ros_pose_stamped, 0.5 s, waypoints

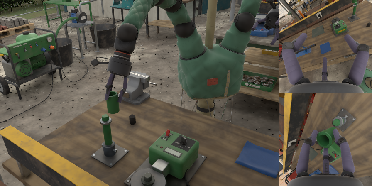R 611 -638 284, 38 -34 -86, -89 -38 -24, 49. L 492 25 440, 61 -71 -35, -73 -68 10, 102. Camera 1463 -635 761, -87 11 -48, 14 99 -4
right_pose: {position: {x: 0.6109, y: -0.6375, z: 0.2837}, orientation: {x: 0.788, y: -0.556, z: 0.261, w: 0.032}}
right_gripper: {position: 0.0491}
left_pose: {position: {x: 0.4922, y: 0.0248, z: 0.4404}, orientation: {x: 0.766, y: -0.300, z: 0.504, w: 0.265}}
left_gripper: {position: 0.1020}

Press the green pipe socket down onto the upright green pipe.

right_pose: {position: {x: 0.6029, y: -0.6700, z: 0.2663}, orientation: {x: 0.788, y: -0.556, z: 0.261, w: 0.032}}
right_gripper: {position: 0.0471}
left_pose: {position: {x: 0.4924, y: 0.0255, z: 0.4405}, orientation: {x: 0.765, y: -0.300, z: 0.504, w: 0.265}}
